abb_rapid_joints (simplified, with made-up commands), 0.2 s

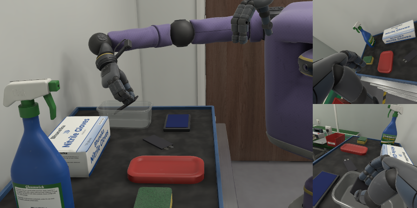R joints 91 48 -82 41 132 -85 -38, 578 -384 1046, -35 42 -83, 77 64 0, 22, tips 17 21 105, 26 59 106, 7 59 106. L joints 123 8 -80 90 81 -99 81, 468 -28 1249, 0 0 -100, -100 0 0, 83, tips 17 11 104, 26 -92 107, 7 -92 107. Torso joints 352. Camera 1153 491 1391, -57 -75 -34, -78 62 -5
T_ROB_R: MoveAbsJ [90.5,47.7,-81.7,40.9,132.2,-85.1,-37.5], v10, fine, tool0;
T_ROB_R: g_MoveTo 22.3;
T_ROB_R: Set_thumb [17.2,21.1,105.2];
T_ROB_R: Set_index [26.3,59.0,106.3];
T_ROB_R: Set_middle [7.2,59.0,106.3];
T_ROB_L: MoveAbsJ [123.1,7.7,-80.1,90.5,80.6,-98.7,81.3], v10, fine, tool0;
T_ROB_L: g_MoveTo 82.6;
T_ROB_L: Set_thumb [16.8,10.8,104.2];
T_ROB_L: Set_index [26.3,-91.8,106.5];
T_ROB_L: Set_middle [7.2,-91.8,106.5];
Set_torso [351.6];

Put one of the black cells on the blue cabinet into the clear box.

T_ROB_R: MoveAbsJ [89.0,47.4,-82.5,40.3,133.1,-83.8,-39.3], v100, fine, tool0;
T_ROB_R: g_MoveTo 7.8;
T_ROB_R: Set_thumb [18.0,29.7,103.2];
T_ROB_R: Set_index [26.3,52.7,104.6];
T_ROB_R: Set_middle [7.2,56.7,105.6];
T_ROB_L: MoveAbsJ [122.9,7.7,-80.1,90.6,80.5,-98.6,81.4], v10, fine, tool0;
